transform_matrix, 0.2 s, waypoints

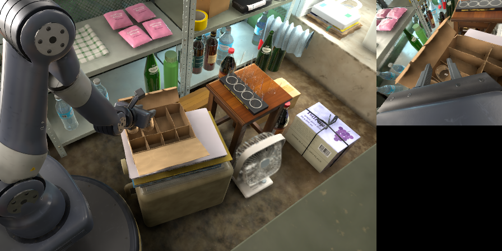R 485 95 534, 72 32 -62, 41 -91 1, 40. Base. Camera 149 -454 1298, 42 43 -80, 75 -65 5
matrix: 0.566 0.409 0.716 0.485 0.260 -0.912 0.317 0.095 0.782 0.007 -0.623 0.534; gripper: 0.040
base: 0.000 0.000 0.000

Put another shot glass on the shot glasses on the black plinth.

matrix: 0.559 0.409 0.721 0.481 0.256 -0.913 0.319 0.091 0.788 0.007 -0.615 0.529
